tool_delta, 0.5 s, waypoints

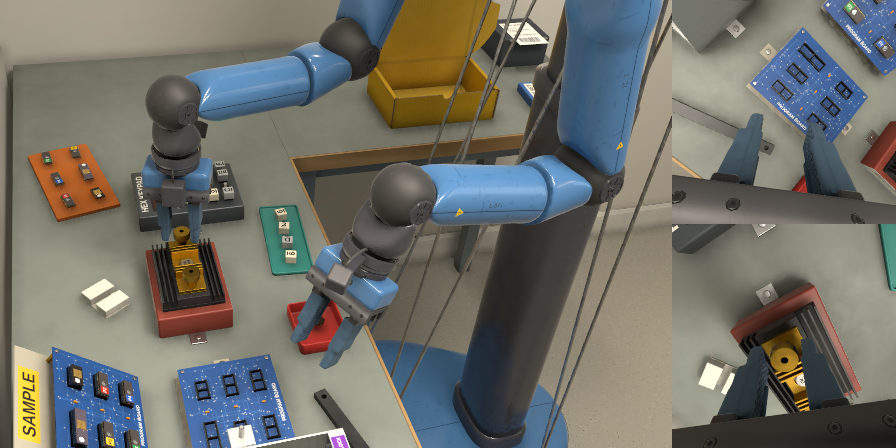R -176 796 965, 0 100 0, 100 0 -2, 33. L 34 746 697, -38 90 -23, -74 -15 65, 40. Base. Camera 895, 5 62 78, 100 -8 0

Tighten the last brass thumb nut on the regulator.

R500500501500500364500 B500500500
